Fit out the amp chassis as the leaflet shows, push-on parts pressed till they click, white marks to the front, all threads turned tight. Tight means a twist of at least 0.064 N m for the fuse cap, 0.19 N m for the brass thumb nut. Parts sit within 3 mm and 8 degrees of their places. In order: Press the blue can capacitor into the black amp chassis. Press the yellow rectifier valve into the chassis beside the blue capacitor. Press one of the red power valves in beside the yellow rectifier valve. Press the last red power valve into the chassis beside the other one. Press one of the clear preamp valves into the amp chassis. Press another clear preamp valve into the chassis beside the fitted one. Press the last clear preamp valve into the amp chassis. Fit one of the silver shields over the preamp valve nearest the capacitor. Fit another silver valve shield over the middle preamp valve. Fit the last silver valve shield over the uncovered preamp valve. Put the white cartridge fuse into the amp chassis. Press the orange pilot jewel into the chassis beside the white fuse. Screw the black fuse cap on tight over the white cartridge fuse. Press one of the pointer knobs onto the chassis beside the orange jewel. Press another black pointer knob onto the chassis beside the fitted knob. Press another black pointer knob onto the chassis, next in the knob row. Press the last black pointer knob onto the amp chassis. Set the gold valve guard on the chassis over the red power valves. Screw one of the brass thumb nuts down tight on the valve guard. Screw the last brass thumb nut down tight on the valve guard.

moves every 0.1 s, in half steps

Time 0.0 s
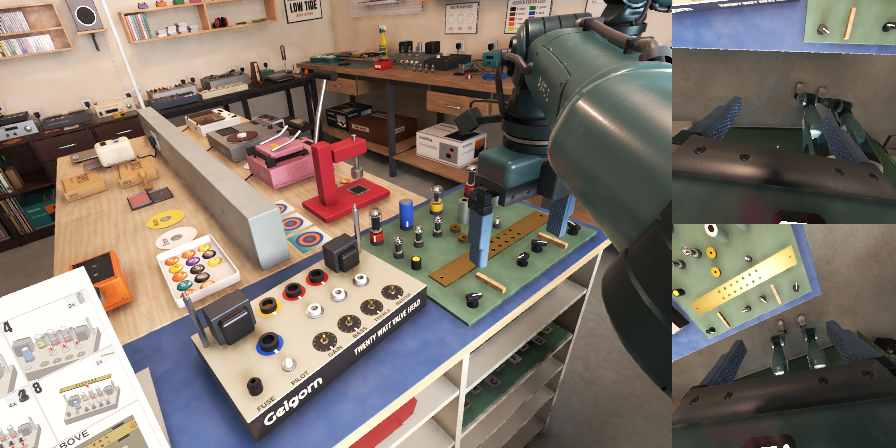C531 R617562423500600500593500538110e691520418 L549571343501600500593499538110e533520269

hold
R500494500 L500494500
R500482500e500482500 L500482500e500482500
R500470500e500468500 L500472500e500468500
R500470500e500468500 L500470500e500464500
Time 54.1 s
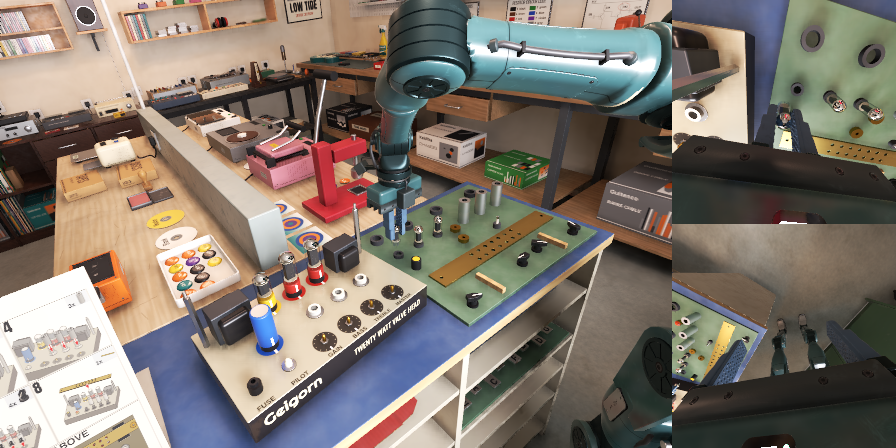C531 R681556455500600500598500478110e739514409 L520613417500600500583500556020e523513359

L449468415497494499500
L440478419
L434484421500496500500
L429486424500494500500
L426488427500492500500
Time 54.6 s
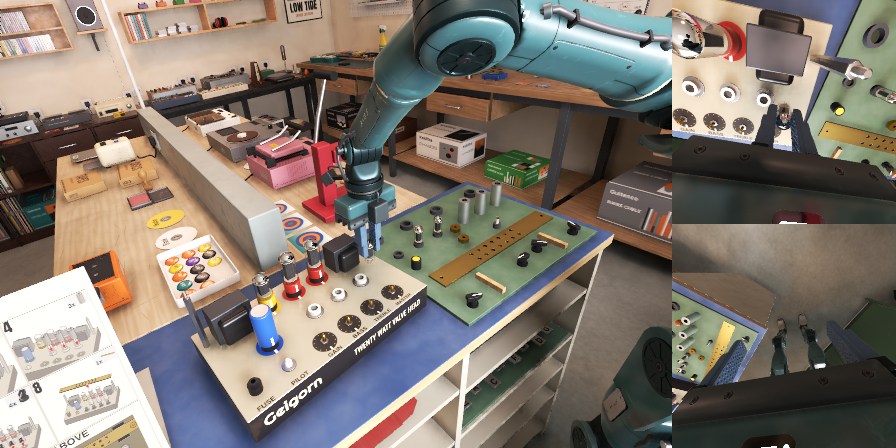C531 R681556455500600500598500478110e739514409 L505608398500600500581500559020e528505344

L423490430498494501500
L419494432498494501500
L419496432
L423502435500496500500
L431506440500496500500
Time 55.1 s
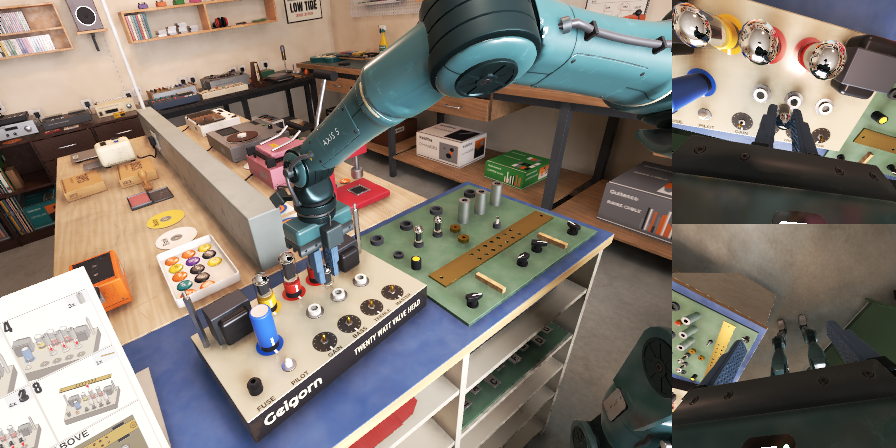C531 R681556455500600500598500478110e739514409 L483607379500600500577500563020e529509337

L449516456
L471520473
L487514490
L497504497
hold
hold
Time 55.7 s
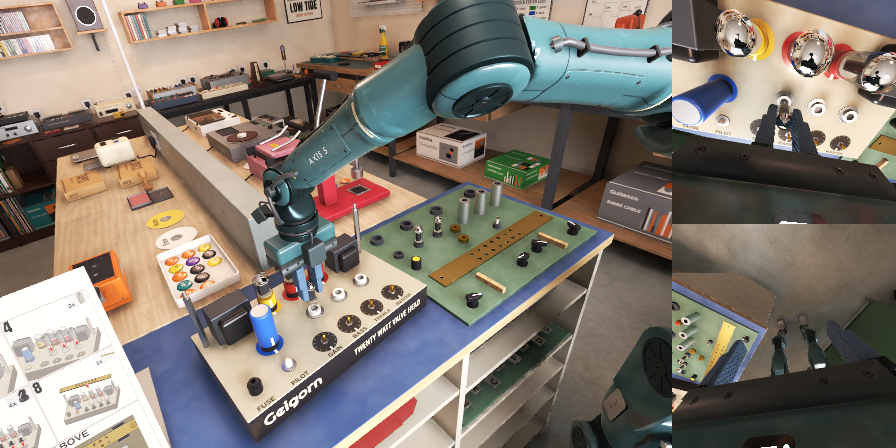C531 R681556455500600500598500478110e739514409 L477610374500600499577500564020e528513337

hold
L500504500
L500508500
L500510500
L500512500
L500512500503500501500
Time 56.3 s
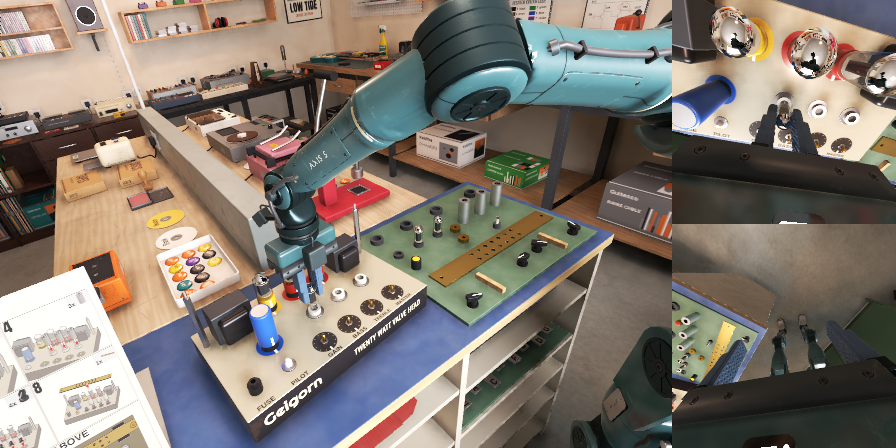C531 R681556455500600500598500478110e739514409 L477612374500600499577500564020e527514337

L500512500
L500514500500500500500
L500516500
L500520500
L500524500
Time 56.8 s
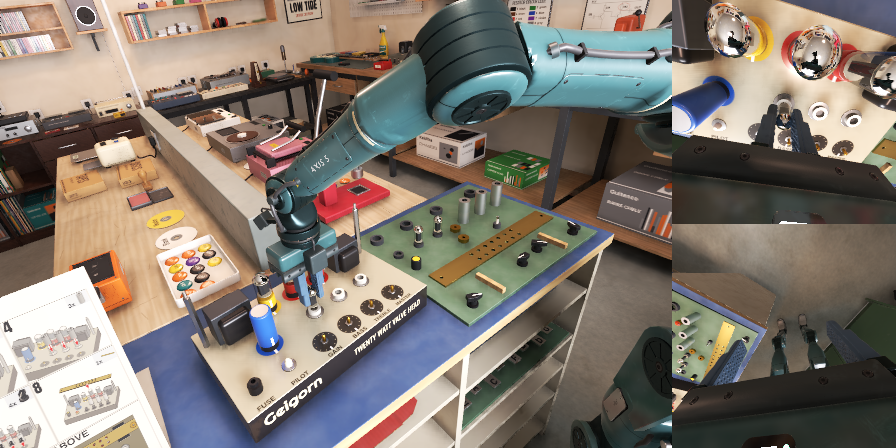C531 R681556455500600500598500479110e739514409 L477613374499600500577500564020e527515337

L500526500
L500526500
L498504501
hold
hold
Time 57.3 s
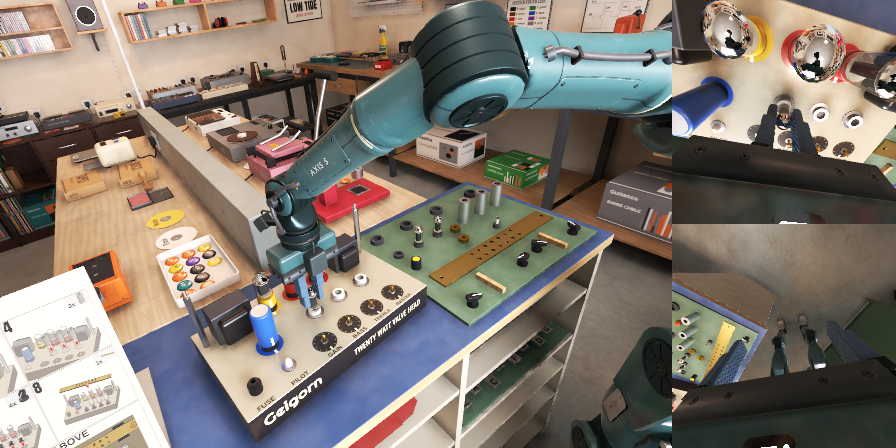C531 R681556455500600500598500479110e739515409 L477614374500600500577500564020e527515337

hold
hold
hold
L500500500
L500498500
L500496500
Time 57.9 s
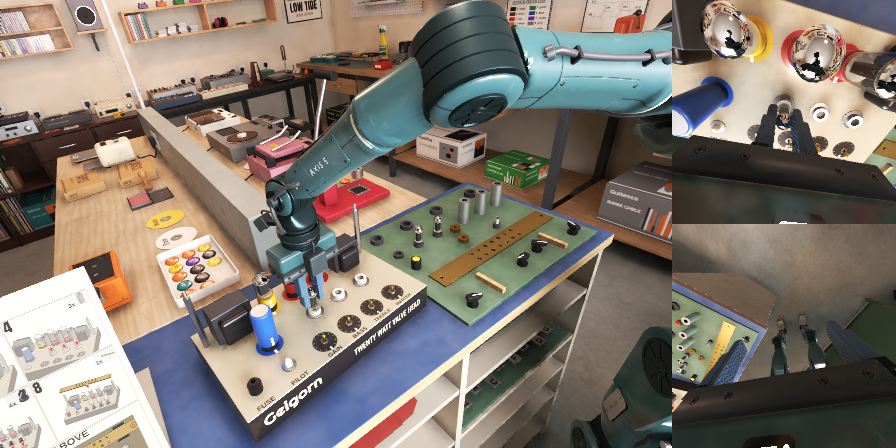C531 R681556455500600500598500478110e739514409 L477614374500600500577500564020e527515337

hold
hold
L500500500500500500510
L500502500500500500508
hold
hold
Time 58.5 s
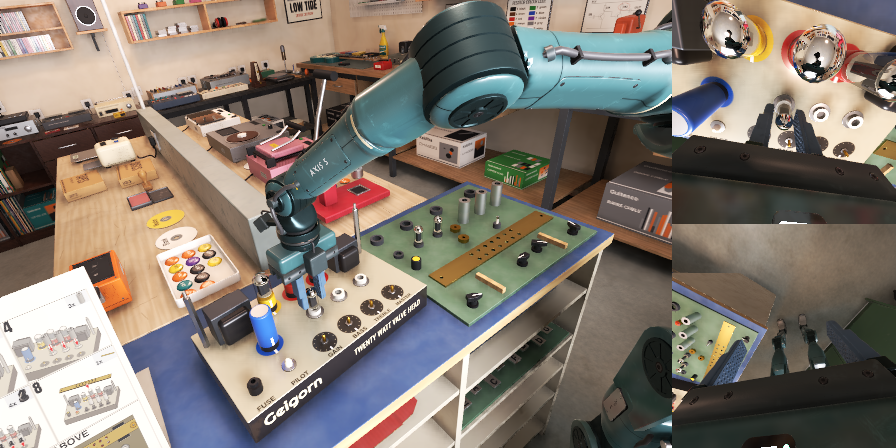C531 R681556455500600500598500478110e739514409 L477614374500600500577500564028e527515338

hold
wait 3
L500480500
L500456500
L502428499
L506412504500500500508
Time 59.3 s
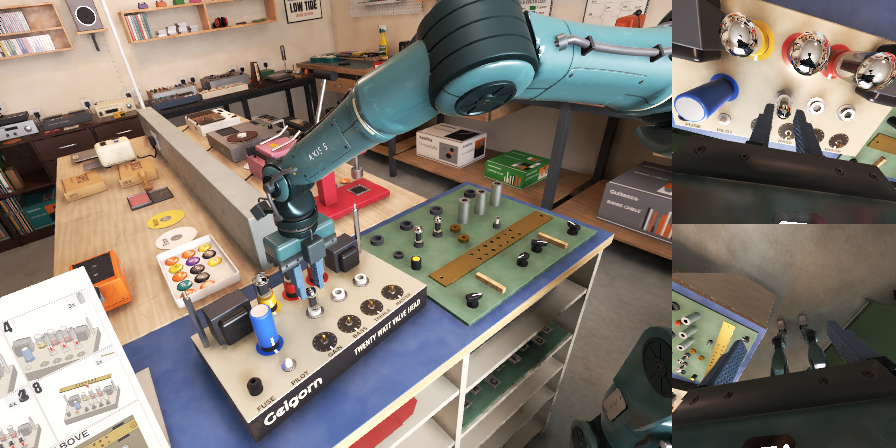C531 R681556455500600500598500478110e739514409 L477606374500600500577500564028e529511335

L526424526
L550452553500502500500
L566482570
L573498576500504500500
L573510576
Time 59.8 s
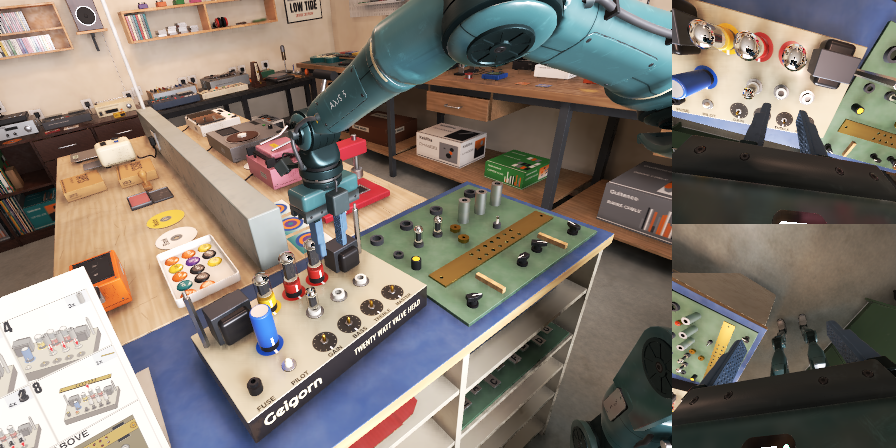C531 R681556455500600500598500478110e739514409 L490594387499600500578501563036e532502336

L572514574502504499500
L572518574502504499500
L573518576499504498500
L573520576499504498500
L570522575500506500500
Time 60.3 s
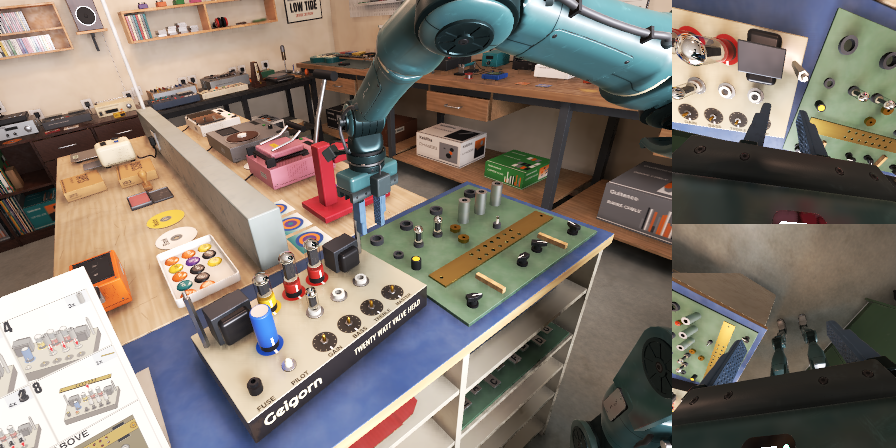C531 R681556455500600500598500478110e739514409 L509599407500600500580500560036e529501347

L572524574
L571526572502504499500
L572530574502504499500
L567534572500504500500
L565540566500504500500
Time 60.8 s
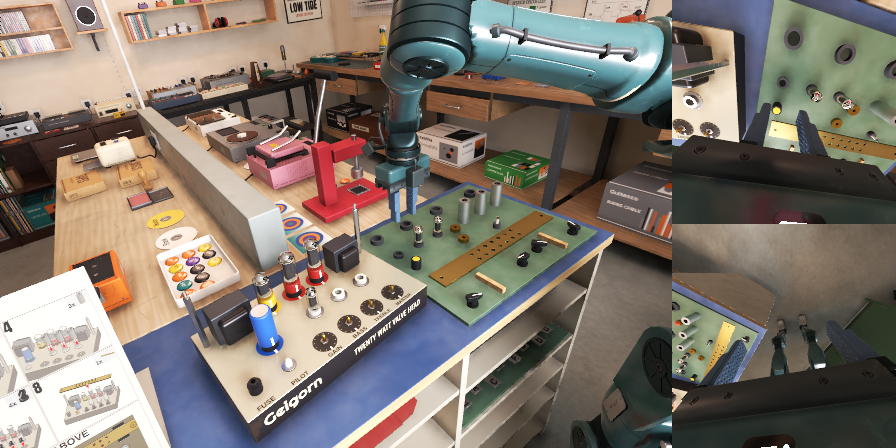C531 R681556455500600500598500478110e739514409 L528606426500600500582500557036e524510363

L555546559
L539544540
L519536520
L507520506
L501508502
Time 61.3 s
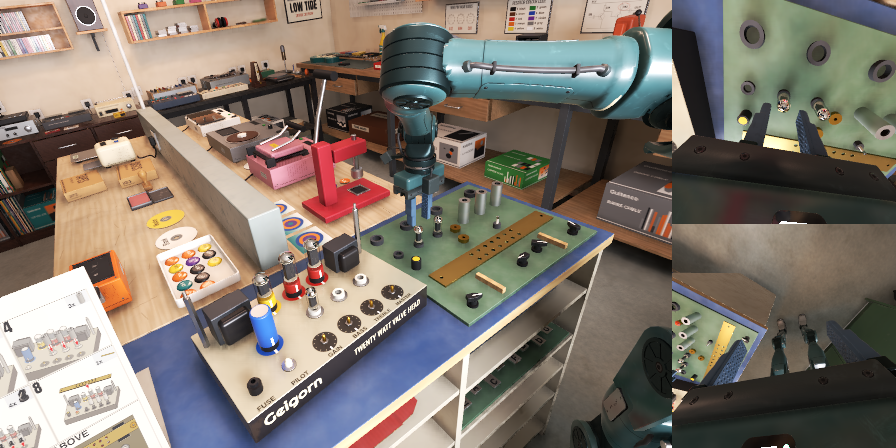C531 R681556455500600500598500479110e739514409 L537616435500600500583500556036e523520373

hold
hold
hold
L499510498
L499520498499500498500
L499534498
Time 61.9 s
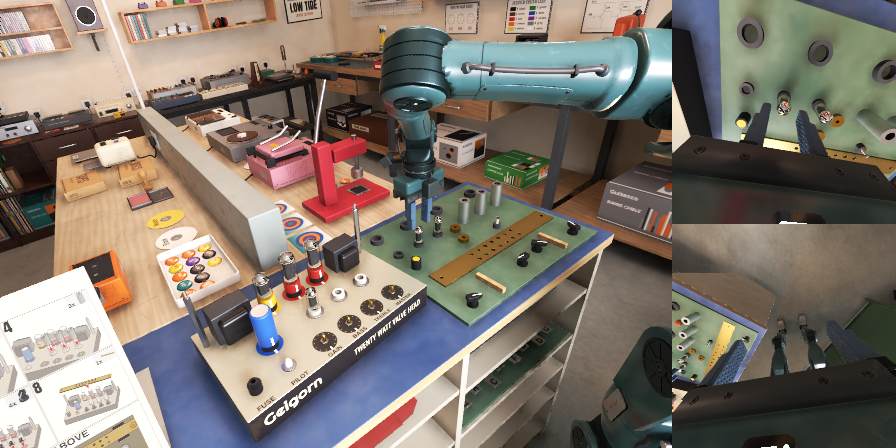C531 R681556455500600500598500478110e739514409 L537619435501600500583500556036e523521374

L499540498
L500538500
L500530500
L502518499
hold
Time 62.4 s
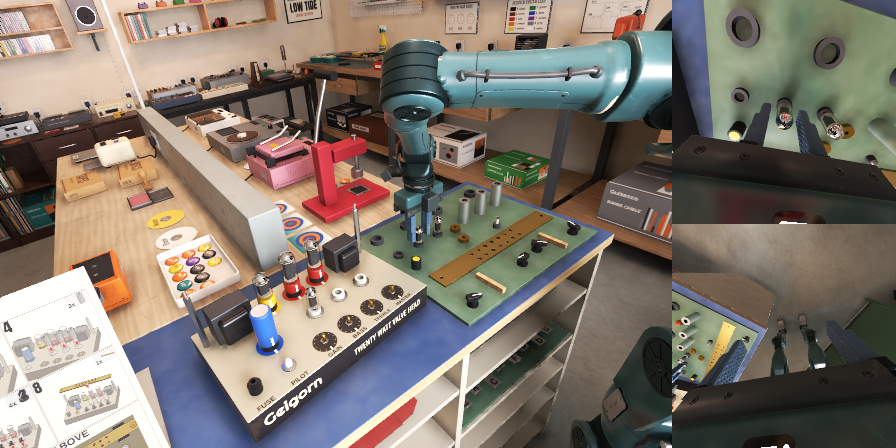C531 R681556455500600500598500478110e739514409 L537627434501600500583500556036e523525377

hold
L500498500502500499474
hold
hold
hold
